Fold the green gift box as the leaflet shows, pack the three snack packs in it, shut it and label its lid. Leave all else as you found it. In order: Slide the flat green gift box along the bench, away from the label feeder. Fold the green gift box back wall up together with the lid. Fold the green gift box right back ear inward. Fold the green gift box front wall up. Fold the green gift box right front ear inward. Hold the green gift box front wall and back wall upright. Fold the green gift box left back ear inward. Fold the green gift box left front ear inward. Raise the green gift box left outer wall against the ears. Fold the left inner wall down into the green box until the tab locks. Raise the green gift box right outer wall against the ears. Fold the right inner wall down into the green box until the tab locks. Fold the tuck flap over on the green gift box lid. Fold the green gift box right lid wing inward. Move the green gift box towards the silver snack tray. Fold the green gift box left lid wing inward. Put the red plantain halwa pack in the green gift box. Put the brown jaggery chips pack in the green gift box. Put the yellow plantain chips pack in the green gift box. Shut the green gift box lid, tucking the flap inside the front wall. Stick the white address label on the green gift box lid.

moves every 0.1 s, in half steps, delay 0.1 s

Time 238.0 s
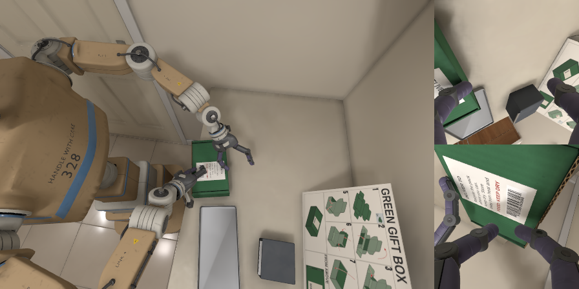C565 R473676307531571563410544495017t500483646i500517647e438605212 L512676310543576452588453504086t500555646i500452647e436609375

Li500485498
Li500485498
R496496483t500498500i500502500
R490492441 Li500485498
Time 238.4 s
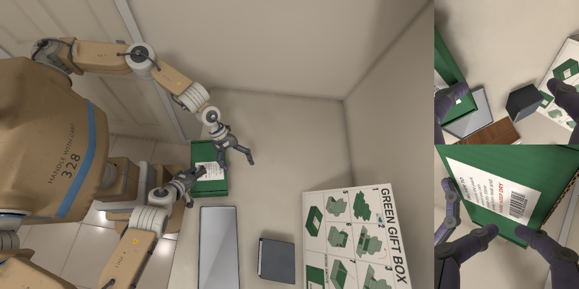C565 R473676307531571563410544495017t500483646i500517647e438605212 L512676310543576452588453505090t500555646i500448646e436609375

R494492416t500496500i500504500 Li500485498
R515502428501500504500e474496453 Li500485498
R529514457500498507500 L484500509i500484498
R526526484 L463486521
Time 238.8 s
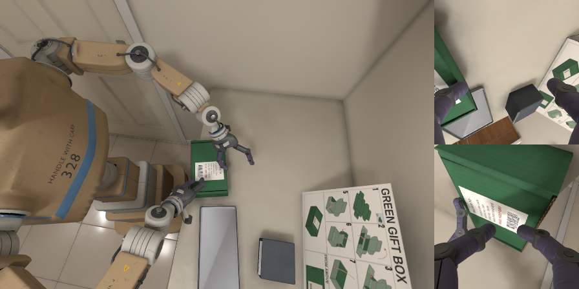C565 R474675293531571563410543496024t500479646i500520647e433604201 L512676310543576452588453505091t500555646i500447647e436609375

R512526499498500501500 L455482530
R501514504 L462498522
L468516510500500500500i500499499
L455518502i500503500
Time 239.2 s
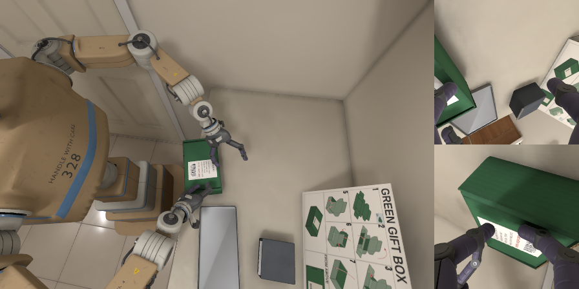C565 R477680291529572563409541495025t500478646i500520647e433606202 L505674314544576452588452505102t500555646i500436646e436607386

R499500498 L441514500i500499500
Ri500502500 L436508499
L432506497i500488499
L430504498i500486499
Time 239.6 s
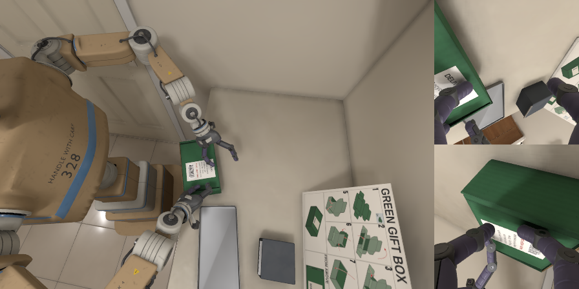C565 R477680291529572563409541495024t500478646i500520646e433606202 L495676314544576452588453505086t500555646i500453647e435608393

Ri500503501 L437498498i500485499e497492520
L452484498i500484498
L484476494i500486498
L541478488i500496499
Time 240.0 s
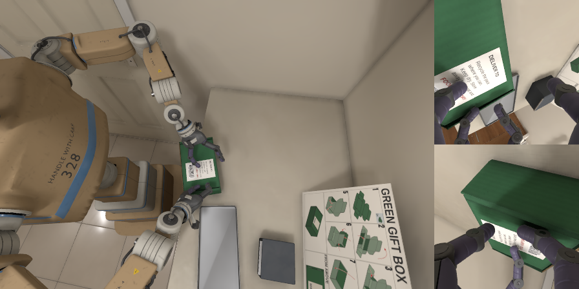C565 R477680291529572563409541495024t500478646i500520646e433606202 L483675314544576452588453505096t500555646i500442646e434606397

Ri500504502 L583486478i500506501
L600490468i500509501
Ri500505502 L586500466
L560518470
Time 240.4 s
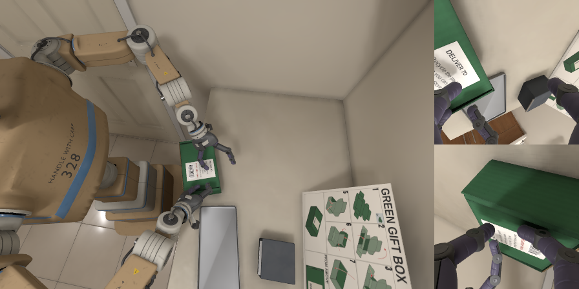C565 R478680291529572563409541495025t500478646i500520646e433606202 L497672309543577452588453504096t500555646i500442646e436605387

L522528479
L477518489
Ri500505501 L446504497
L430502498
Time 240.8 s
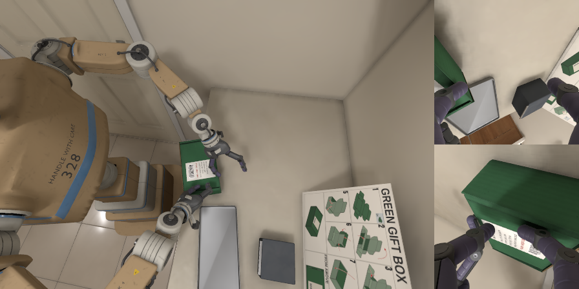C565 R478680291529572563409541495025t500478646i500520646e433606202 L503676304543577453588453505088t500555646i500450647e436608377

L426502499i500490500
Ri500506502 L428502499i500489500
R497490500t500497500i500509502 L434496498i500487500
R497462492499500496500i500510502 L447484498i500487499e499488513
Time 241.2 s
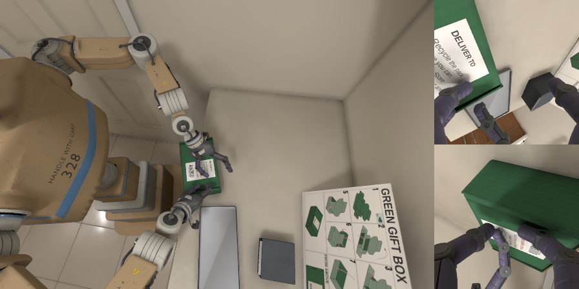C565 R478680291529572563409541495025t500478646i500520646e433606202 L491676304544576452588452505085t500555646i500453647e436608385

R498438480501500492500t500495500i500512501 L469468512i500488499e500476520
R498432462502500489500i500502499 L504452544i500498499e496466535
R497436443500500490500t500495500i500501499 L528446571i500504500
R497444426500500490500i500499499 L542444583i500505500
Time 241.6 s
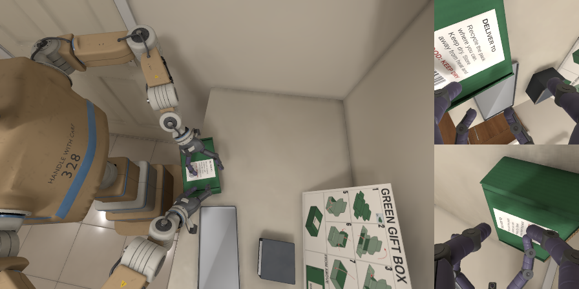C565 R477671286533570563411546495041t500473646i500531648e429601196 L484670307544576453588452505098t500555646i500440646e435604391

R496456412500500490500t500495499i500502499 L543444585i500504500
R495470400500500490500t500497500 L544444582
R495480410500498493500t500498500 L535452570
R495492452e471498479 L518472539
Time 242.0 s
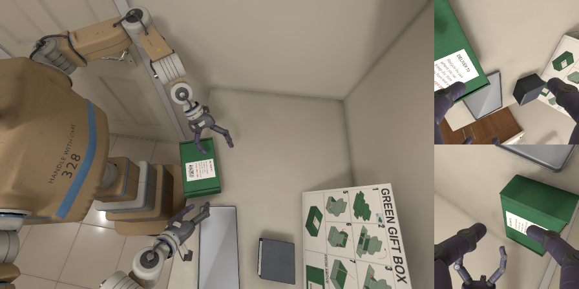C565 R477661268538567563415552496046t500468646i500531647e415599182 L494659324544576452588453505093t500555646i500445646e432597402

R498496487500500500500
hold
hold
hold
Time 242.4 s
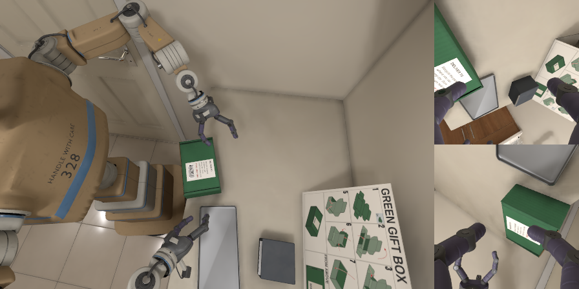C565 R477661261538567564415553496047t500468646i500532646e410599179 L496656329543576452588453505093t500555646i500445646e431596405

hold
L496496501
hold
hold
R480502517505512507500t500499500i500501500
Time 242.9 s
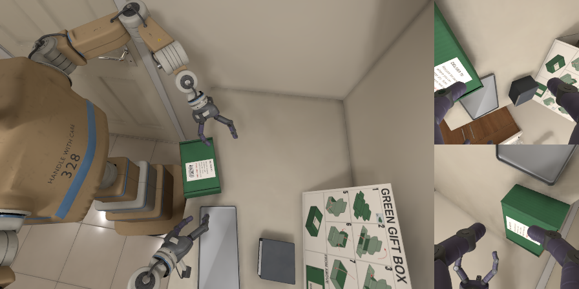C565 R477661261538567564415553496047t500468646i500532646e410599179 L496656328543576452588453505093t500555646i500445646e431595405

R462508532510526515500t500498500i500502500
R453512538511532519500
R455512537511532519500t500498500i500502500
R459514536512530516500
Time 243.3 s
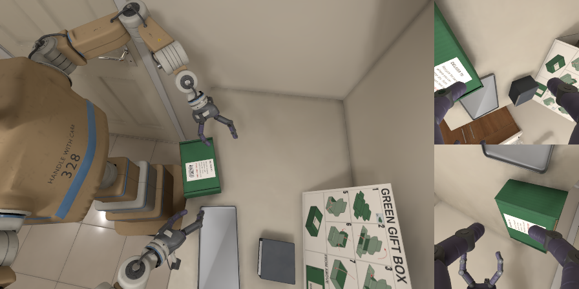C565 R472662265541567562412547509049t500466646i500533646e410600179 L496656328543577452588453505093t500555646i500445646e431595405

R459516536512530516500t500498500i500502500
R461516538511532519500
R463516538511532519500t500498500i500502500
R466516539513530518500e543500536
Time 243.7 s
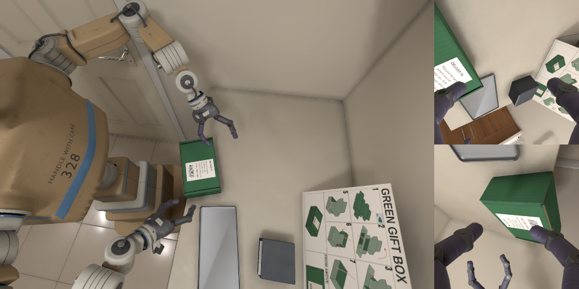C565 R463666273547568557412532535054t500464646i500535646e415602182 L496656328543577452588453505093t500555646i500445646e431595404

R468518538513530518500t500498500i500502500e549494544
R469518536511532519500t500499500e557494555
R471518538511532519500t500499500i500502500e559494566
R475518540513532518500t500499500e557490577 L497496502
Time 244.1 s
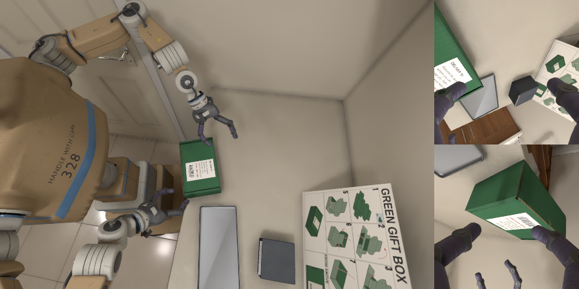C565 R457671281550569552419516557057t500463646i500536646e425601191 L496656328543577453588453505093t500555646i500445646e431596404

R476520542513532518500e559482593
R475522545511532519500t500499500
R475522547511532519500t500499500i500501500
R476524549511532519500
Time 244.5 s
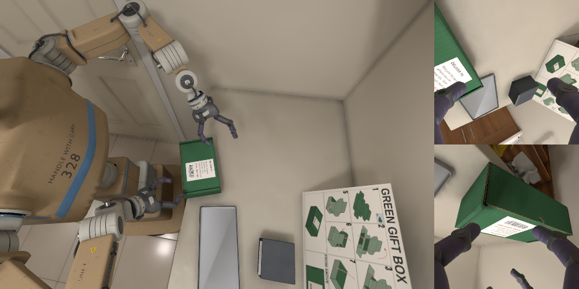C565 R453675288552571547431502573059t500462646i500537646e437598211 L496656328543576452588453505093t500555646i500445646e431595405

R476526552511532519500
R477526551511532519500
R478526545511532519500t500499500i500502500
R479528539513534518500
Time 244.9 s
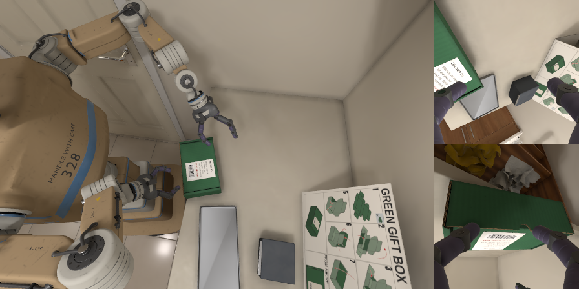C565 R448681299552575541452486587060t500461646i500538646e443593241 L496656329543576452588453505093t500555646i500445646e431595405

R482528533513534518500t500499500
R487528524513532518500e495520538
R496530515510528517500
R514528510505518511500
